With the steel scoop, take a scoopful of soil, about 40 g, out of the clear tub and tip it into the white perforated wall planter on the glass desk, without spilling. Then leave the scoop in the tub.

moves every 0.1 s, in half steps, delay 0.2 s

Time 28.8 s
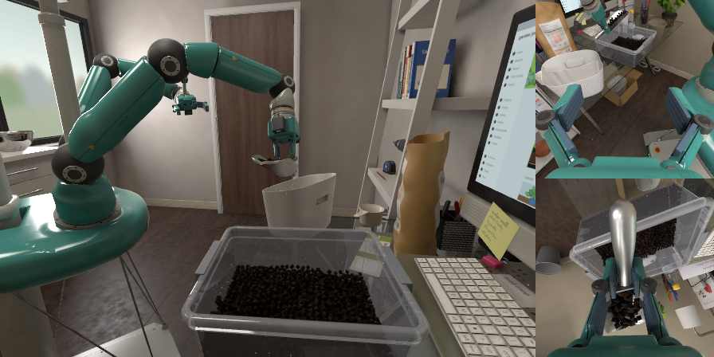C515 R509541416502588452593480468017e444476414 L429505516545527415411508456096e342462537

R499494590507482498500
R497496589507482498500
R497496589506480499500
R497498589506480499500
R496500590506482499500
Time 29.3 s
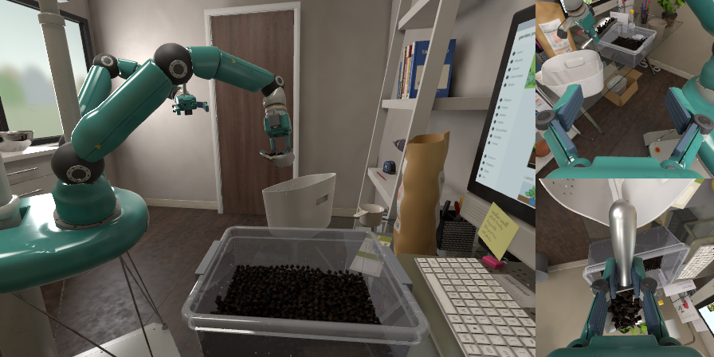C515 R509540443512590459597480485017e443477426 L429505516545527415411508455096e342462537

R496502590506482499500
R497502589506480499500
R497504589506480499500
R496504590504480498500
R496506590504480498500
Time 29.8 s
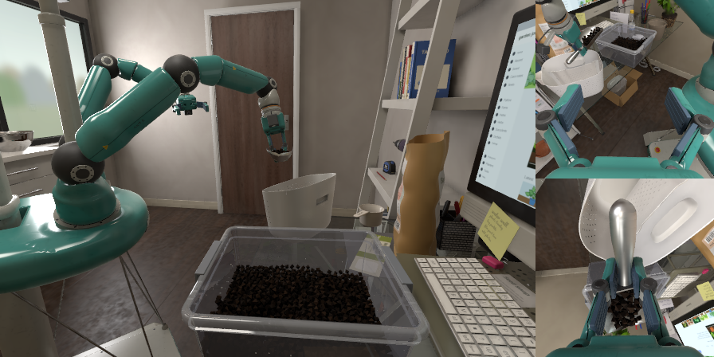C515 R509542467519592467598480502017e443482440 L429505516545527415411508455096e342462537

R495508588506480499500
R497512586504478501500
R495514585504478501500
R494518576503478500500
R494518566503478500500
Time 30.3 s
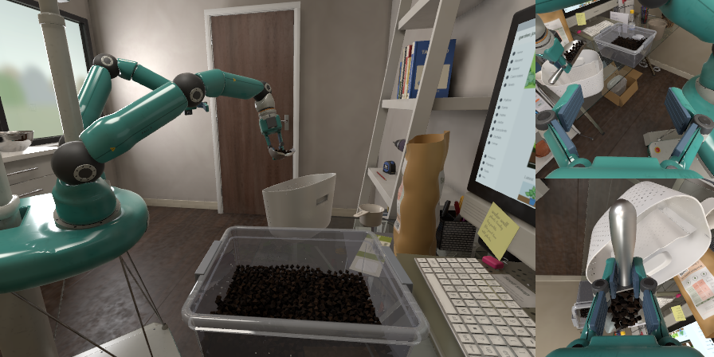C515 R508545489524593474596480518017e443490452 L429505516545527415411508455096e342462537

R494518544503482500500
R494516524501486498500
R497508508500492500500
hold
R498496499500500500500
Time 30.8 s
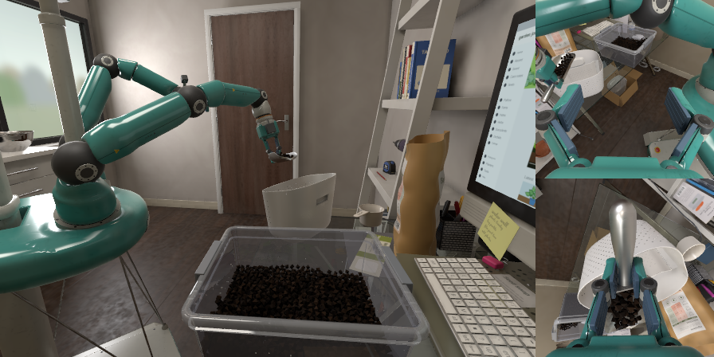C515 R507550502528594480592480533017e442498461 L429506516545527415411508456096e342462537

R498496499
hold
hold
R499496502510500503500
R499496502521500506500
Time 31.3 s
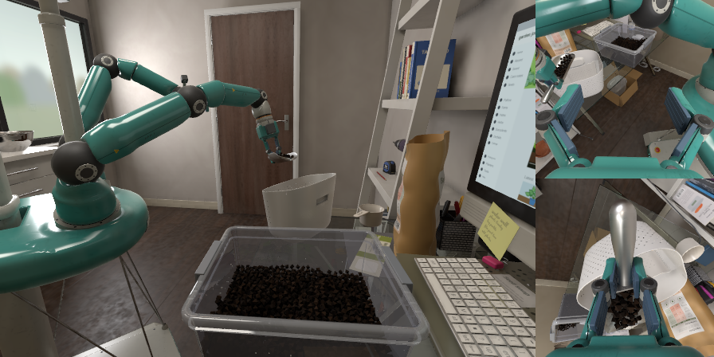C515 R507550502528594480592480534017e442498461 L429506516545527415411508456096e342462537

R498492499528500509500
R498490499533500510500
R500486497535502510500
R502484494537502511500
R507482491537504511500
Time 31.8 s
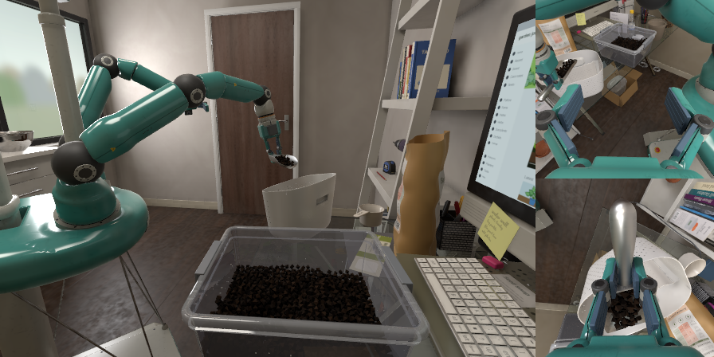C515 R507550503521598502593479529017e443491452 L429506516545527415411508456096e342462537

R509482489535508510500
R510484487534510509500
R511484483534508509500
R512482481534508509500
R513480480535510507500
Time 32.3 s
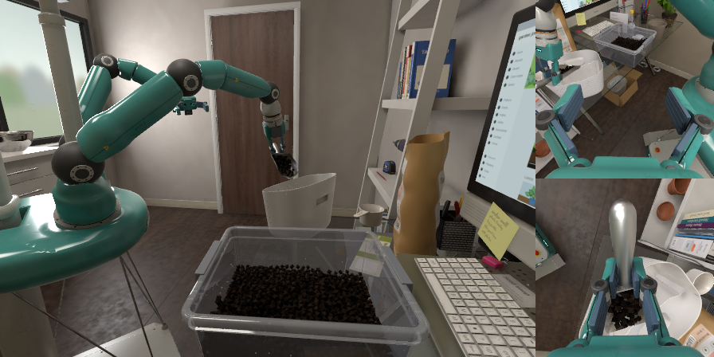C515 R509546500513592536597480515017e445482435 L429506516545527415411508456096e342462537

R515480481535512507500
R513480480535512507500
R513482477535512507500
R514484475535512504500
R512484474536512503500
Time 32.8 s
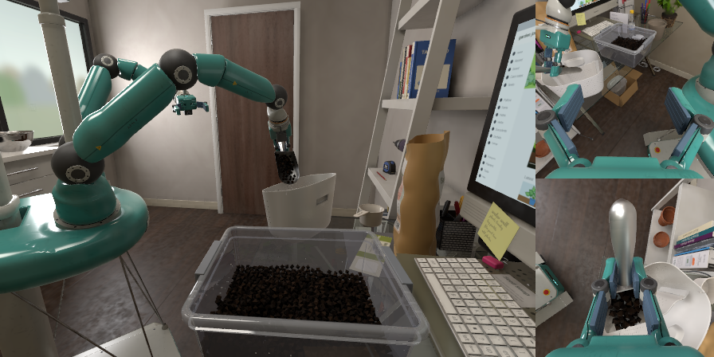C515 R513542495513579560599484500017e446480425 L429506516545527415411508456096e342462537

R511484473536512503500
R510486470536512503500
R510488470534512501500
R509488469536514500500
R507486468536514500500
